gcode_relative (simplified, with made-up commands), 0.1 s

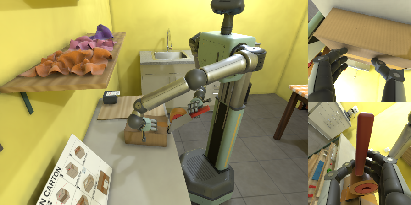R 315 142 197, 68 73 -4, 33 -26 91, 16, tips 0 -17 145, 23 20 147, 0 16 146, -23 13 145. L 587 70 129, -48 -55 -69, 85 -49 -19, 60, tips 0 39 145, 23 -38 147, 0 -38 146, -23 -38 147. Base. Camera 870 863 786, -33 -80 -50, -92 38 -1

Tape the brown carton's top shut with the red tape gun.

T1 G91 G1 X10.0 Y-5.9 Z9.2 A2.2 B3.5 C0.1 S1.2
T2 G91 G1 X0.0 Y0.0 Z0.0 A0.0 B0.0 C0.0 S68.7
